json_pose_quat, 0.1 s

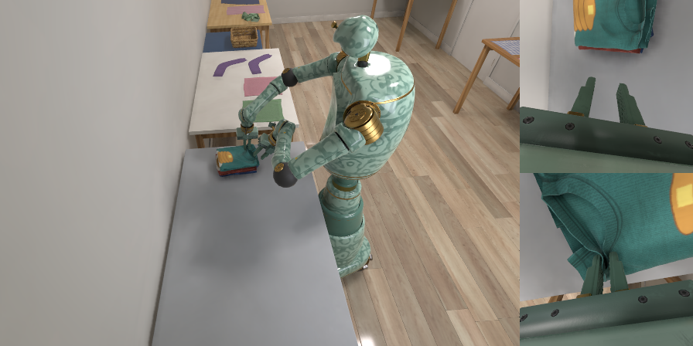R 521 -165 70, 7 2 -100, 96 26 8, 11. L 427 17 179, 59 -7 -81, -81 -14 -57, 32. Base. Camera 264 1103 1135, 11 -71 -70, -99 -12 -4
{"right": {"position": [0.521, -0.165, 0.070], "rotation": [0.021, 0.608, 0.793, 0.031], "gripper": 0.011}, "left": {"position": [0.427, 0.017, 0.179], "rotation": [0.178, -0.710, 0.632, -0.254], "gripper": 0.032}, "base": [0.000, 0.000, 0.000]}

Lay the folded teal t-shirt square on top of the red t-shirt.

{"right": {"position": [0.518, -0.167, 0.069], "rotation": [0.022, 0.609, 0.793, 0.031], "gripper": 0.006}}
